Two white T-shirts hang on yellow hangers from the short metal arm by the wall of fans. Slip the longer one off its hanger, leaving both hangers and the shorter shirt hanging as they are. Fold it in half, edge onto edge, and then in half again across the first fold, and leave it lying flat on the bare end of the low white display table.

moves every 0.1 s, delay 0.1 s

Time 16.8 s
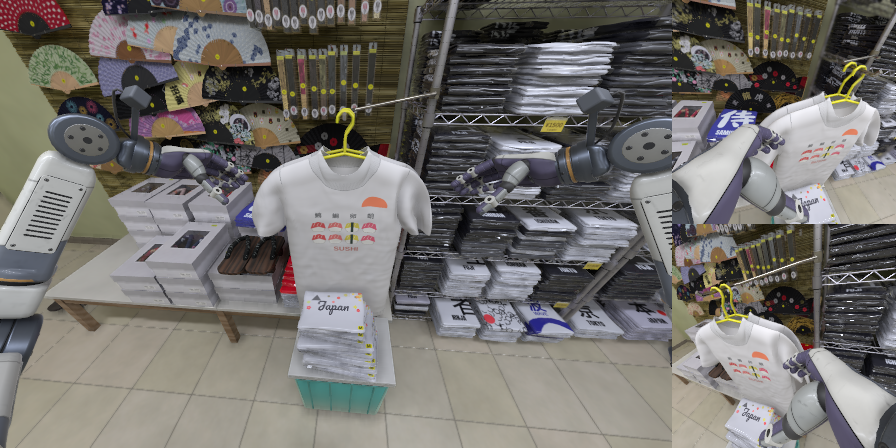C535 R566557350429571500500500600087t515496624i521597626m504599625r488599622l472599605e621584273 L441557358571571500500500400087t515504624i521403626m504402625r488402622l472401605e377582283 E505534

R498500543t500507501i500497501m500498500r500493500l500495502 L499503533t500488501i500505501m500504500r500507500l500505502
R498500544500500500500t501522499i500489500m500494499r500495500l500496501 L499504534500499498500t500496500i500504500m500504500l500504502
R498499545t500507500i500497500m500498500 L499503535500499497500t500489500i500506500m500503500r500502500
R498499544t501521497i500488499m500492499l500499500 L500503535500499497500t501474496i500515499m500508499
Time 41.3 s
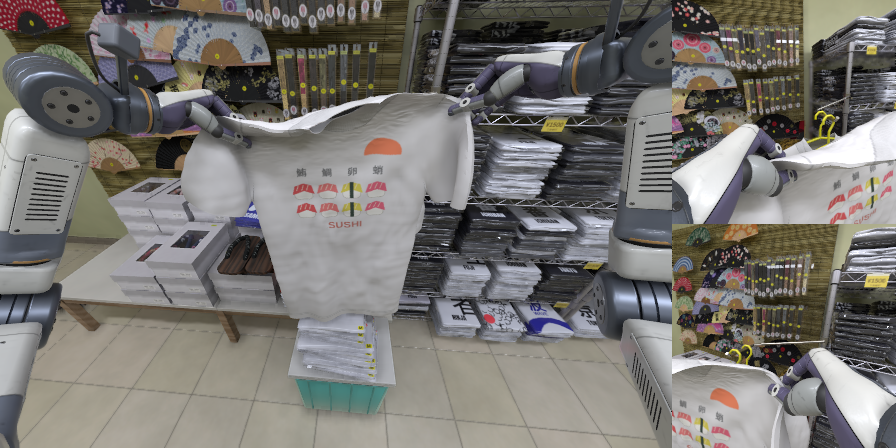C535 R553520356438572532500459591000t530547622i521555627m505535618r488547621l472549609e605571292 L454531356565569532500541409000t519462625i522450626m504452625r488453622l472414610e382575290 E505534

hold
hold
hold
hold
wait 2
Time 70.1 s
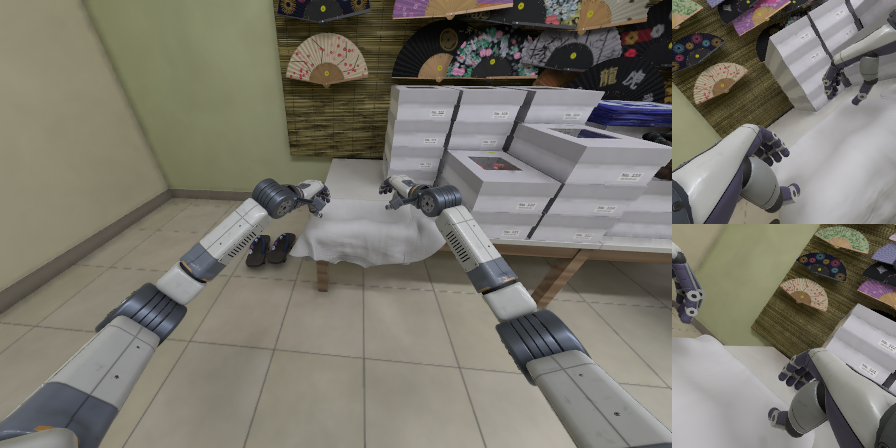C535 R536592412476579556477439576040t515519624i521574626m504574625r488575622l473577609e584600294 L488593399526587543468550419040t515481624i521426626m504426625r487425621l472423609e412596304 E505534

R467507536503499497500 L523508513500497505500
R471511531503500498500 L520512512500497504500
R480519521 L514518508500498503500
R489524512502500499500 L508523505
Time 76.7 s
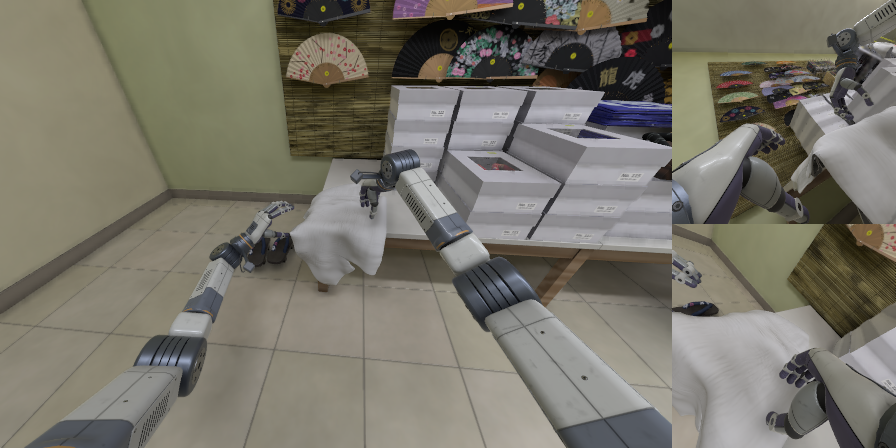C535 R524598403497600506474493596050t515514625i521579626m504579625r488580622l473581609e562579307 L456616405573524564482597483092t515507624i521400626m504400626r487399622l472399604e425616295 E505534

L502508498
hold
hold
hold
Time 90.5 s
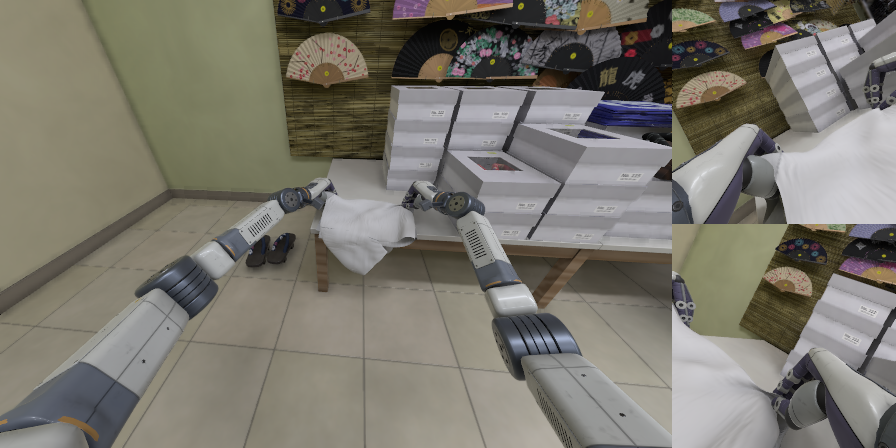C535 R558599419466576556487438577000t516533623i521545624m504545624r487547622l472549610e581600295 L496600425550572548470566432000t515464625i521448626m503451627r487452622l472451609e427587312 E505534

R502509525506502501500 L501510525505492499500
R501506517505502501500 L501509517504494499500
R500504509 L501506509
hold
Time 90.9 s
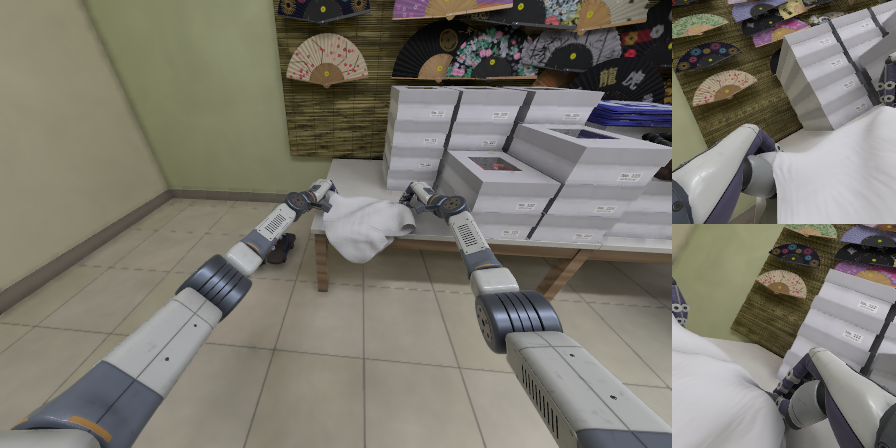C535 R559603429466571562490432572000t516533623i521545624m504545624r487547622l472549610e574592301 L497603434546568557478571433000t515464625i521448626m503451627r487452622l472451609e443587313 E505534

hold
hold
hold
Rt505541477i497479487m501490493r500501500l500501500
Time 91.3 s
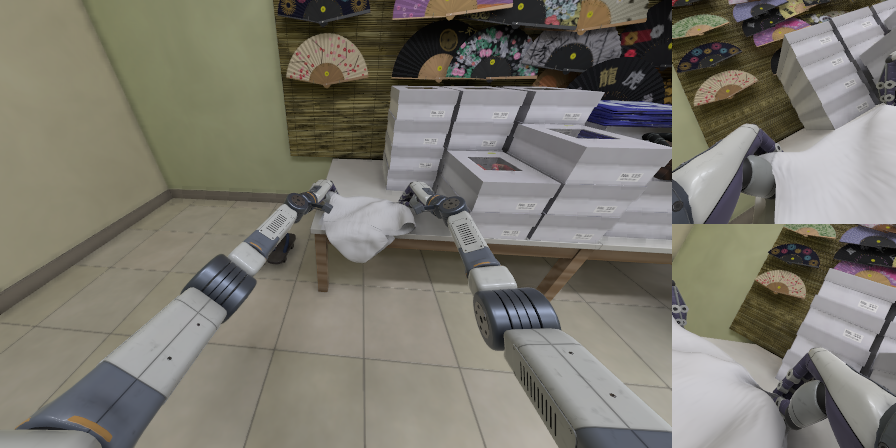C535 R559603429466571562490432572000t516533623i521545624m504545624r487547622l472549610e573591301 L497604434546568557478571433000t515464625i521448626m503451627r487452623l472451609e445587313 E505534

Rt502527488i499494496m500503498r499510501l498508502
Rt500498499i501520503m499521502r499524502l497523502
Rt499478501i500537502m499536501r499531500l499531500
Rt498470502i500533500m500532501r501522499l502528498
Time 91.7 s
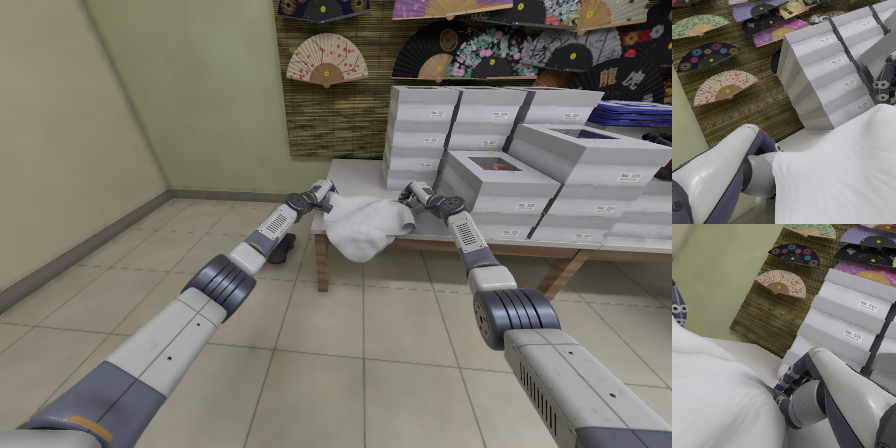C535 R559603429466571562490432572018t516531623i521564627m503565626r486569624l469570612e573591301 L497604434546568557478571433000t515464625i521448626m503451627r487452623l472451609e445587313 E505534

R500500500t498470500
Rt499479499i500507499r501508499
Rt499484498l501502499
Rt499488499
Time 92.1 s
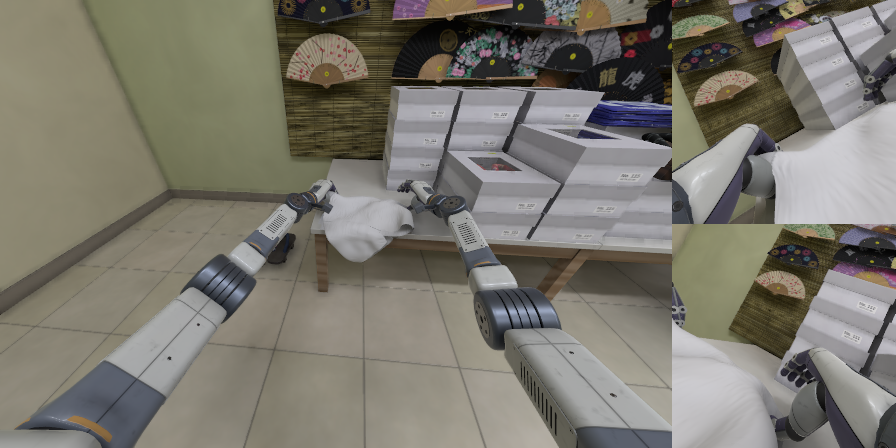C535 R559602429466570563490431572061t515508624i521585625m504584625r487583622l472586610e573591302 L497603434546568557478571433000t515464625i521448626m503451627r487452623l472451609e445587314 E505534

hold
Rt499492500
Rt499493500
R500504499t499494500
R500501498499500499500t499495500
R501497498498501498500
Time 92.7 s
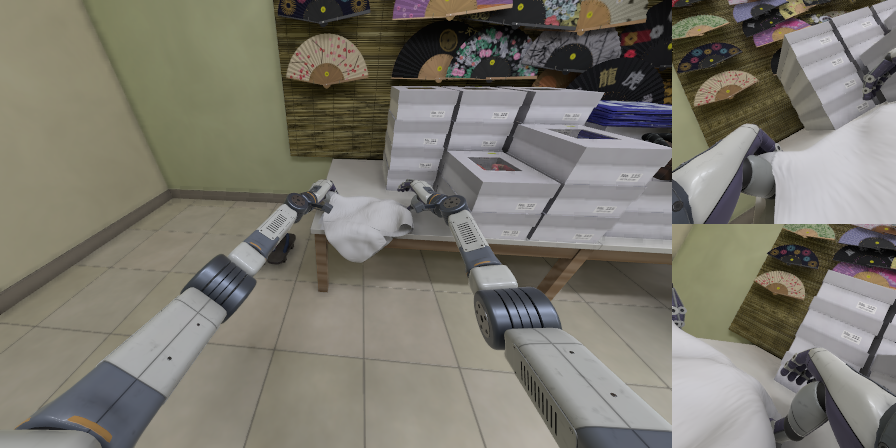C535 R559602429466570563490431572064t515506624i521585625m504584625r487585622l472587609e573591302 L497603434546568557478571433000t515464625i521448626m503451627r487452623l472451609e445587314 E505534

R501492497498501497500t499496500
R501486496498502497500t499498500
R501481495497505495500t500501500
R499478495496507493500t501505500
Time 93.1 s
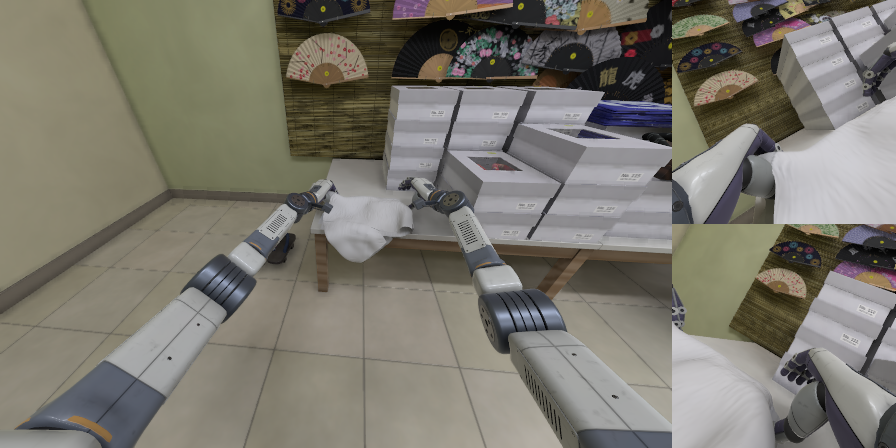C535 R560599428470573561489434574067t514502624i521585625m504584625r487585622l472587609e575592300 L497604434546568557478571433000t515464625i521448626m503451627r487452623l472451609e445587313 E505534

R498478495497508492500t501506500
R498482496498507493500t501505500
R499490498499504495500
hold
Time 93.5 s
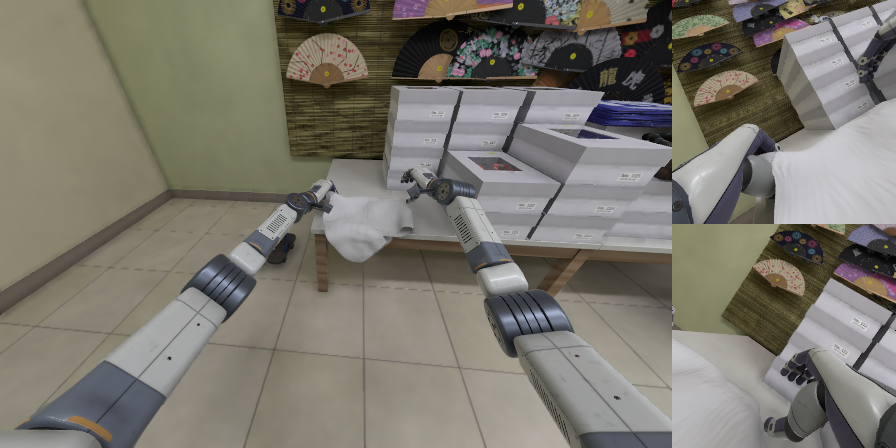C535 R560591426484578560490438578062t515508624i521585625m504584625r487585622l472587609e577592300 L497603434546568557478571433000t515464625i521448626m503451627r487452623l472451609e445587313 E505534

Rt500501500
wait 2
Rt501501500
R500500500t519505501i501511499m500506501r500501500
Rt544531493i502529493m500524501r499513500l499504499
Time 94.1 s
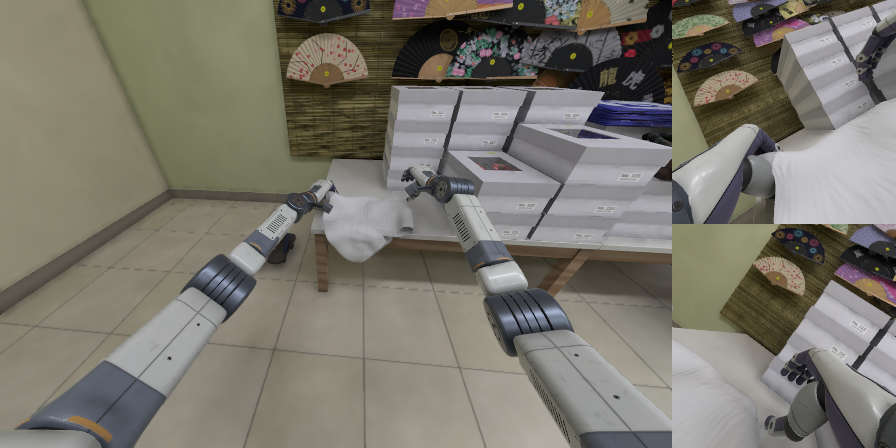C535 R560590426486578560490438578060t515509624i521585625m504584625r487585622l472587609e577591300 L497604434546568557478571433000t515464625i521448626m503451627r487452623l472451609e445587313 E505534

Rt553555477i504543483m500548492r498528497l495514495
Rt533572460i505543476m500552483r496543487l491524488
Rt496568456i503525483m501537482r496544478l490527482
Rt484542471m501517488l493522481
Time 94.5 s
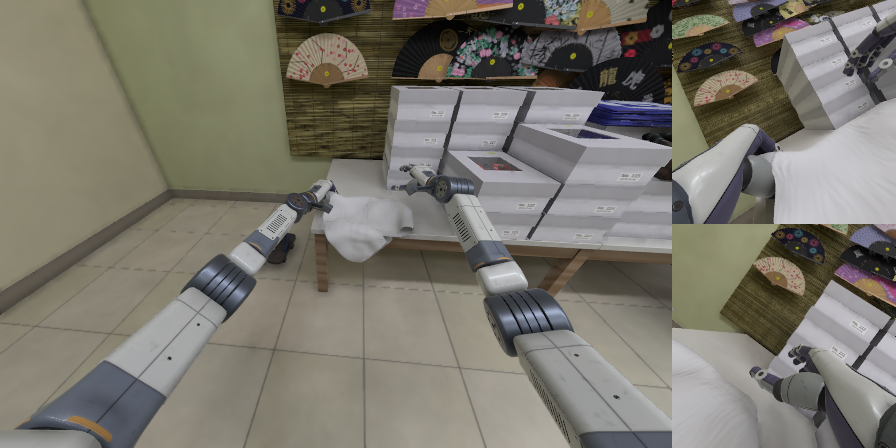C535 R560589426486578560490438578054t574561603i525629610m504631619r485614618l467601604e577591300 L497604434546568557478571433000t515464625i521448626m503451627r487452623l472451609e445587313 E505534

Rt484519487i501506493m500510491r499513488
Rt493506497m500507493r500504495
Rr500502497
Rt498500501
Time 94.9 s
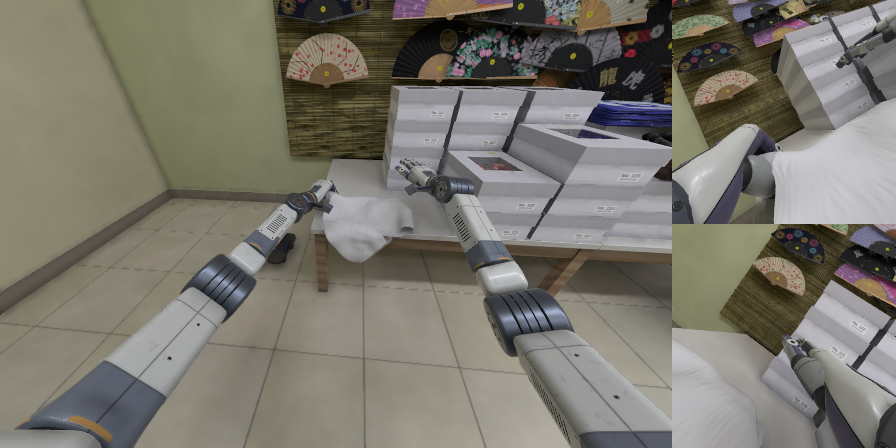C535 R560589426486578560490438578029t558603575i527642598m504652604r483643599l460623585e577591300 L497604434546568557478571433000t515464625i521448626m503451627r487452623l472451609e445587313 E505534

Rt497501501
Rt500501500
Rt499501499
Rt500500499
hold
Rt501500500
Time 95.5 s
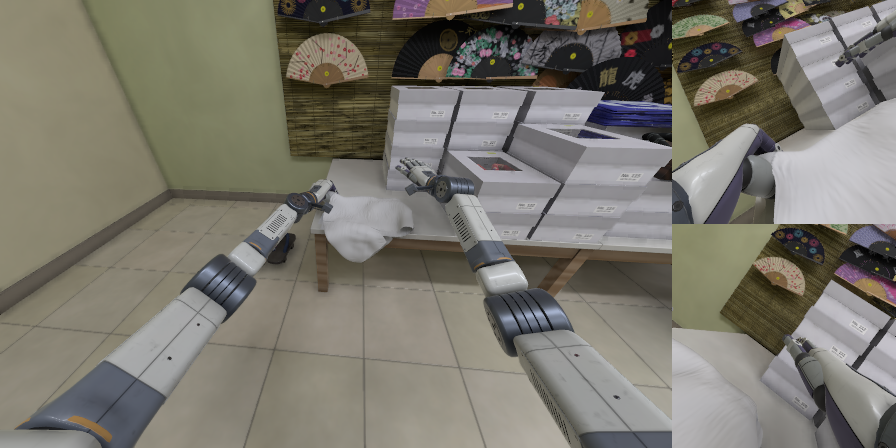C535 R560589426486578560490438578030t556603574i527643596m504653602r483645597l460623585e577591300 L497604434546568557478571433000t515464625i521448626m503451627r487452623l472451609e445587313 E505534

Rt498501500 Lt507454473
R497507498497500499500 Lt505460478i497524488m502511492r500498500l500497501
R492517494493499498500t501500500 Lt502483492i499504497m501496497r500492500l498489501
R487530489488498497500t501500500 Lt500510500i500484500m500483499r499475501l499477501
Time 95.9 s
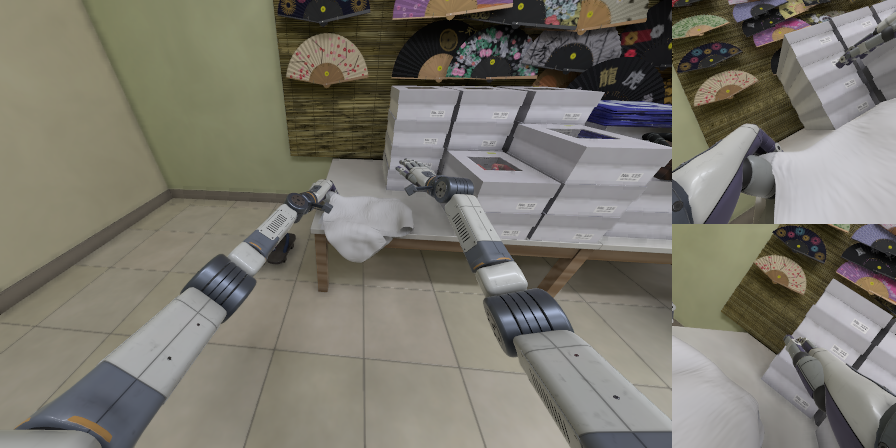C535 R559591425486580558489440579029t555604574i527643596m504653602r483645597l460623585e577591300 L497604434546568557478571433000t516463625i522447626m505449627r487450623l472449610e445587313 E505534

R483540485484497495500 Lt499519500i499480499m499482499r499474501l500479500
R481545484483497494500t501499500 Lt499523501i499479498m500482499r501483499
R481545484484498494500t501499500 Lt500513500i500489499m500489500r502495498l502492499
R486539488488498496500t499500500 L500499499i500497500l501496499
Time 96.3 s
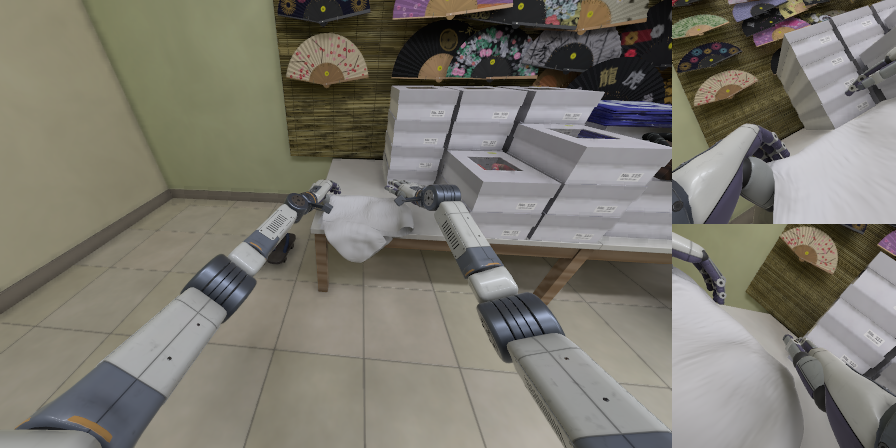C535 R552607418491591540483459589029t556604574i527643596m504653602r483645597l460623585e575594299 L497604434546568557478571433037t515479624i521426625m504428625r487425623l471427610e445587313 E505534

R492531493493499498500 L500499499499500500500t500503500
R498525498t499501500 L500499498
R500521500499500500500 L501498498i500501500
R500517500 L500499498500501500500
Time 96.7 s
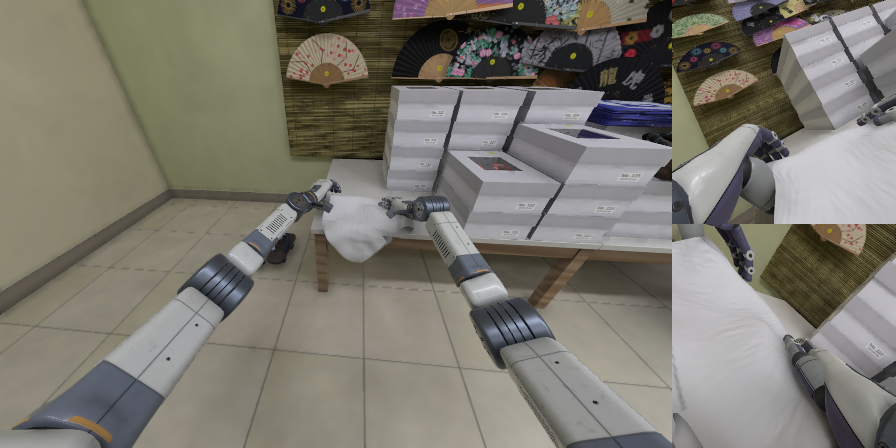C535 R550620416493595532481467592029t556604574i527643596m504653602r483645597l460623585e573597299 L497603434545569557478571433042t515482624i521425625m504425625r488425622l472423609e443587313 E505534

R500514499i500500501 L499498499t500501501
R500510500t501499500 L498498500
L498498500t500500501
Rt501499501 L493498500t500498500
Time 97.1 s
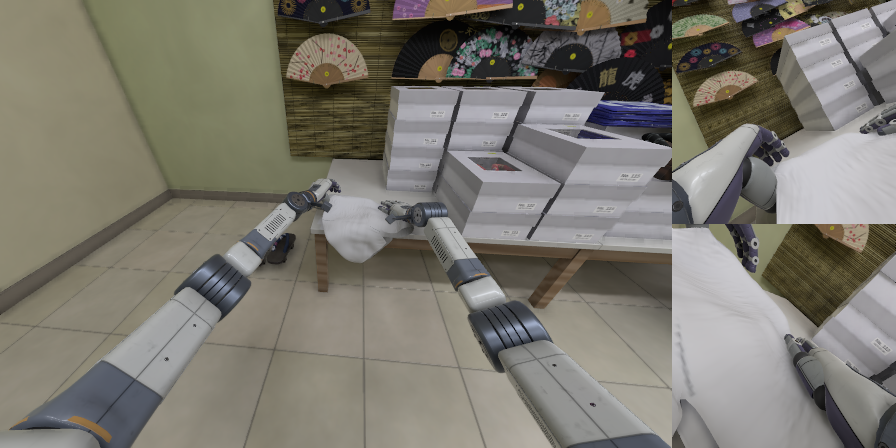C535 R550623416492594532480467592029t555605573i527644596m504653602r483645597l460623585e572599298 L497602433546568556477571433043t515483625i521426625m504425625r488425622l472423609e442587314 E505534

Rt501499502i499498502 L485498501499500500500
L477498501
L471499501499500500500
Rt502498502 L468499500498500500500
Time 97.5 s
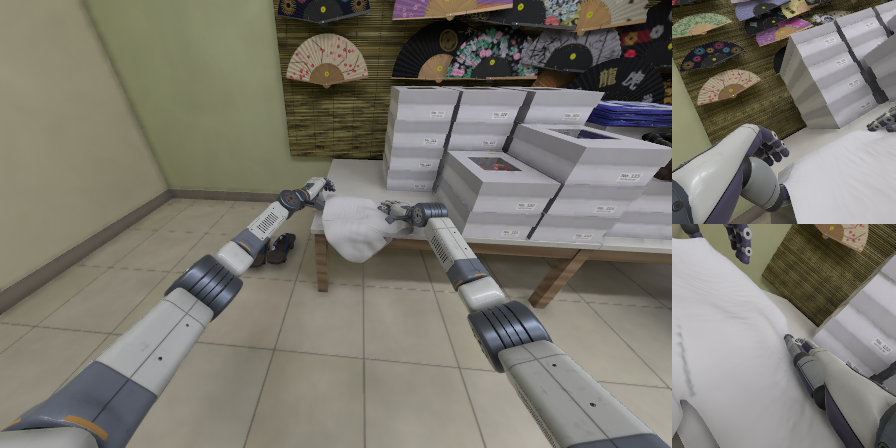C535 R549623416492594532481467592029t555605574i527643597m504653602r483645597l460623585e572599298 L489601433546569556477570432041t515481625i521426625m504425625r488425622l472423609e436588313 E505534

L465499499497500501500
L465497498496500502500e473495498
Rt501498502 L466496497495500502500e472491497
L476484494494500502500
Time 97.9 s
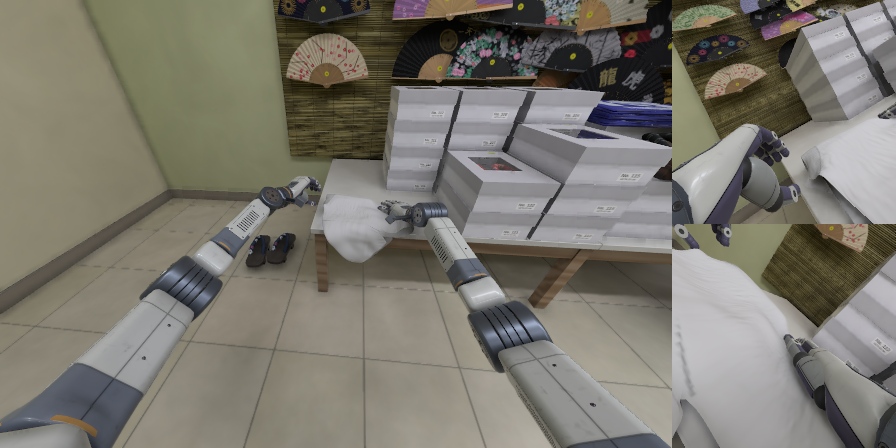C535 R550623416492594532481467592029t555604574i527643597m504653602r483645597l460623585e572599298 L475600432545573552476566429041t515481625i521426625m504425625r488425622l472423609e426586312 E505534

L489473491492501502500
L499468489492501503500
L502472491493500503500
L502482494495499502500
